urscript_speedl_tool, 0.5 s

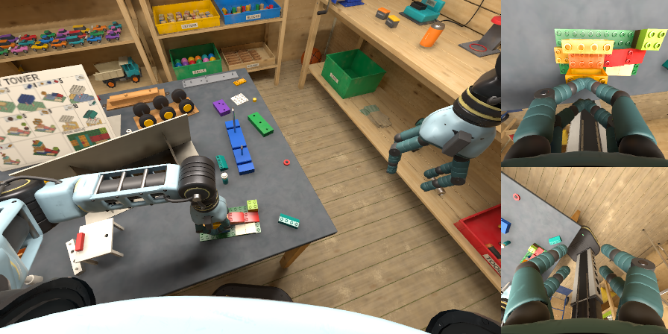R 312 337 220, -5 100 -6, 80 0 -60, 46, tips 19 -31 131, 19 31 131, -19 31 131, -19 -31 131. L -97 557 186, 1 100 -6, 99 0 15, 0, tips 19 4 130, 19 -5 128, -19 -5 130, -19 5 130. Base. Head 4 56. Camera 1464, 0 83 56, 100 0 0

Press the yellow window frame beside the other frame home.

speedl(in_tool([0.002, -0.002, 0.001, 0.00, 0.00, 0.00]), a=5) # right
rq_move(150) # right
set_thumb([0.000, 0.000, 0.000]) # right
set_index([0.000, 0.000, 0.000]) # right
set_middle([0.000, 0.000, 0.000]) # right
set_ring([0.000, 0.000, 0.000]) # right
speedl(in_tool([-0.011, 0.000, 0.000, 0.00, 0.00, 0.00]), a=5) # left
rq_move(255) # left
set_thumb([0.000, 0.000, 0.000]) # left
set_index([0.000, 0.000, 0.000]) # left
set_middle([0.000, 0.000, 0.000]) # left
set_ring([0.000, 0.000, 0.000]) # left
set_base([0.000, 0.000, 0.000])
set_head([0.00, 0.00])
